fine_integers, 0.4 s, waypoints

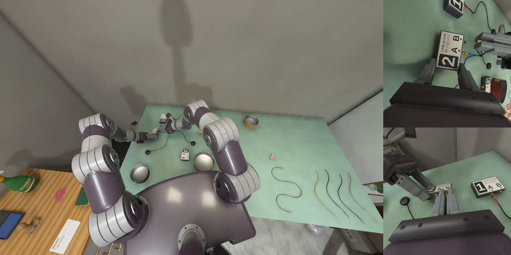R 566 58 83, 43 75 -51, 87 -50 0, 8. L 532 138 40, 23 -63 -74, -43 -75 50, 54. Base. Camera 13 -18 845, 54 -15 -83, -26 -97 0
56598,5795,8330,-20445,-11891,-11701,755,53187,13777,3971,24263,-4600,4815,5426,0,0,0

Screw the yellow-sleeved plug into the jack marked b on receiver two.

56580,5702,7513,-20451,-11893,-11696,0,53188,13783,3997,24251,-4602,4835,4420,2,-2,2
